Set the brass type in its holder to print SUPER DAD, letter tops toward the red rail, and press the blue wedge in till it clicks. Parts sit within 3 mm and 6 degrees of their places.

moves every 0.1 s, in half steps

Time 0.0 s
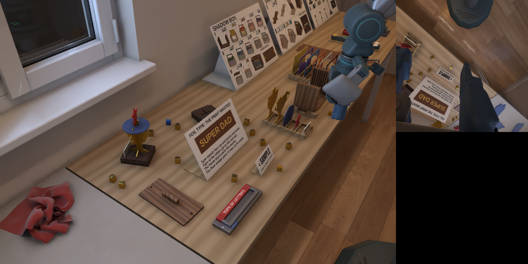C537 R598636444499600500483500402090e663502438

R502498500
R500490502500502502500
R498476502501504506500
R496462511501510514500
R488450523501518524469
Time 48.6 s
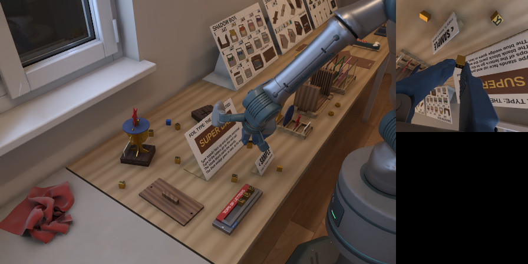C537 R541672462500585553400499503015e611555435

R471496377502568492500
R473502377501564492500
R473508375502560493500
R476514382503548497500
R477520390504534498500
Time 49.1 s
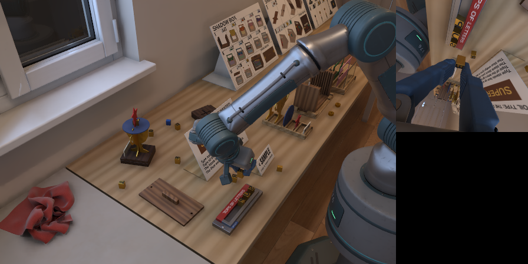C537 R533673430532583546415503553015e590569422

R482528413504518503500
R484536437503506505500
R493536467
R498530487
R500518497
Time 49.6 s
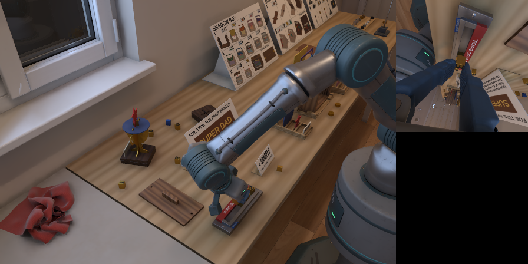C537 R530681415534583545420501560015e583577414

R501510502
R501504502
hold
hold
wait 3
R504496505
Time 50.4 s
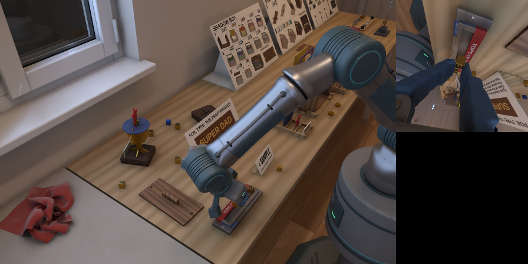C537 R530683415534583545420501560015e583578414

hold
hold
hold
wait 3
R503508500501500504500
R504516499500500507500
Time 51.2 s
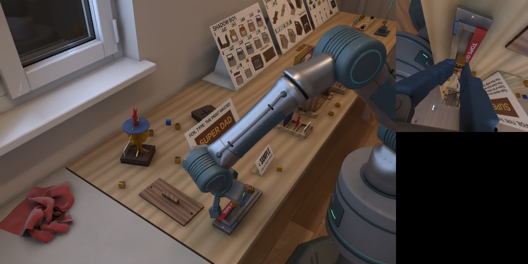C537 R530684416533583545420500560015e583578414

R504518499
R503516500500500503500
R501514502
R501508502
hold
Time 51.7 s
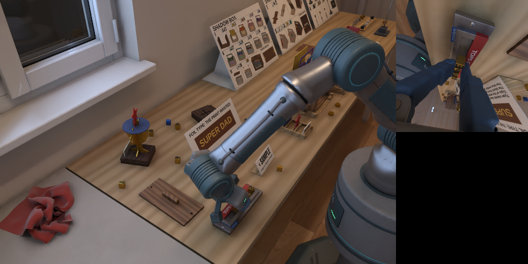C537 R530688415531584545420498560015e582579413

R503498500
R504498499
R504500499
R503504500
R501506502
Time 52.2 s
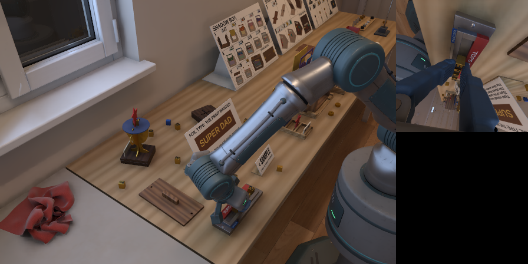C537 R530689415531584545420497560015e582579413

R501504502
hold
hold
R501500502500500500515
R501500502500500500512
hold
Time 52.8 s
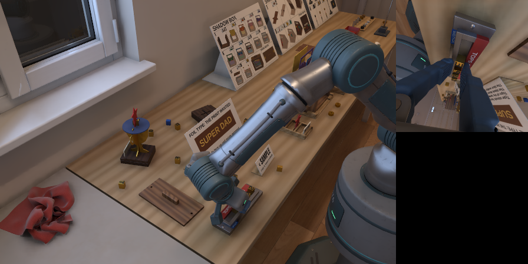C537 R530689415531584545420498560027e582579413

hold
hold
hold
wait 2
R500484503
R499468508
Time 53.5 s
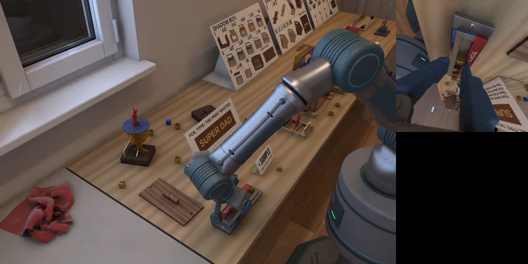C537 R530689415531584545420498560028e582579413

R504450526
R510446539497496500500
R511460543486480493500
R510478538474464487500
R507490531467452485500
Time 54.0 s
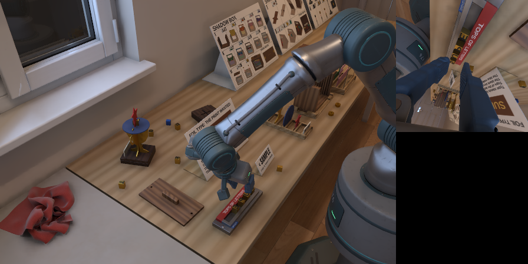C537 R531679424528587540411509544028e588571420

R505494526463446486500
R506496519463442486500
R504496518464442489500
R504496517465440492500
R504498517466440494500
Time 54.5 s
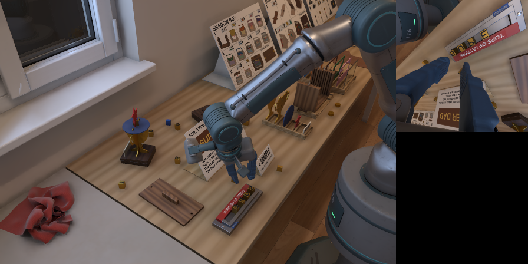C537 R532679429521595524404524488028e595564428

R505498517468440495500
R504498515468440498500
R505498515468438500500
R505498513470438501500
R502498513471436504500
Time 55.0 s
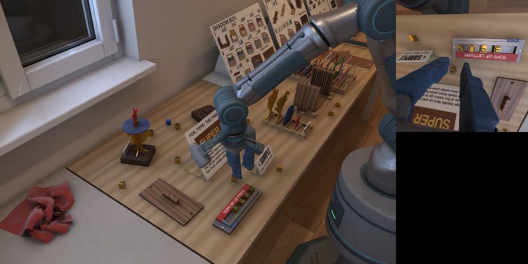C537 R533679433513599506427514434028e601560435

R503498514472436506500
R503500513474438509500
R504500512474438511500
R504500511475438512500
R503500512476438516500
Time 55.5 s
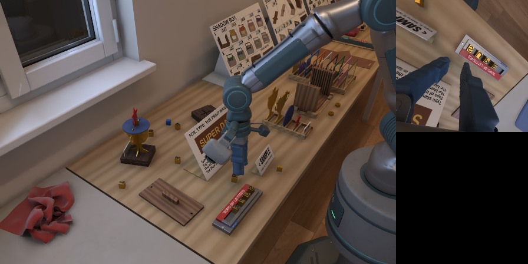C537 R533679436505599489474490404028e605558440

R502500510478440517500
R503500510480440518500
R502500510482440520500
R503500510482442522500
R502500508483444525500
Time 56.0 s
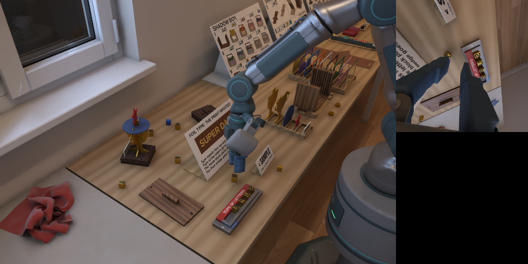C537 R533680438498596473530475408028e607557445

R504502506483444525500
R503502506485444526500
R503502507486446528500
R502504507487448530500
R502504505487448532500
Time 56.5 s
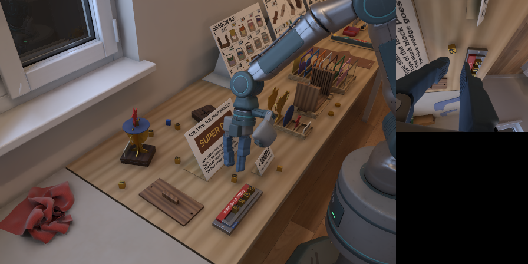C537 R533681440491590458575478437028e606557450

R502504505489450535500
R501504503490454534500
R502506501492460528500
R501508499494468524500
R503508501497480517500
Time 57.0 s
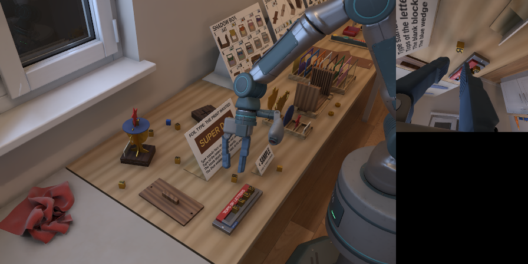C537 R533683441485584447595497469028e604559455

R503510501498490510500
R502510499
R501510497500498500500
hold
R502500499500500500500
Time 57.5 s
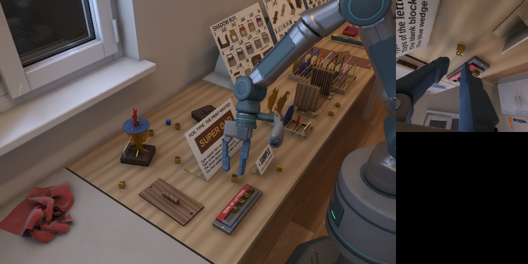C537 R533686441485583447596499472028e602560456

hold
hold
hold
hold
hold
R499498498
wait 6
